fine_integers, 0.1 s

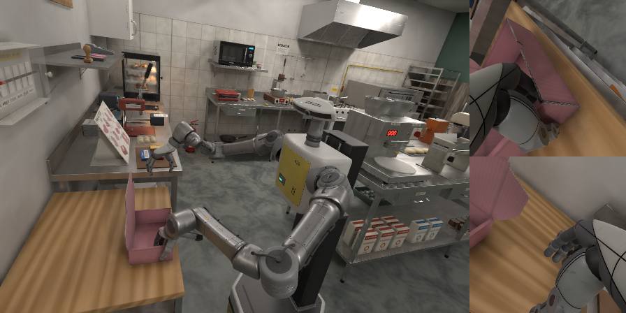R 667 -286 183, 0 0 -100, 100 4 0, 76, tips 11 4 134, 25 97 135, 7 97 135, -12 98 131. L 684 101 28, 34 14 -93, 0 99 15, 8, tips 17 -39 132, 24 -62 133, 7 -63 133, -11 -62 130. Base. Camera 731 831 785, -33 -85 -40, -94 31 13
66709,-28599,18346,-21773,-22564,13,7643,1102,448,13414,2477,9705,13547,655,9717,13542,-1170,9802,13147,68442,10062,2802,342,27879,2142,784,1676,-3865,13231,2439,-6247,13325,654,-6290,13313,-1077,-6194,13026,0,0,0

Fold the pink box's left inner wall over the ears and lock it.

67770,-33957,18418,-21777,-22639,16,7215,1102,898,13414,2477,9464,13547,655,9514,13542,-1170,9703,13147,68424,9960,4402,-619,28528,1830,872,1676,-3817,13233,2440,-6496,13427,653,-6485,13308,-1076,-6452,13052,-5,7,-2
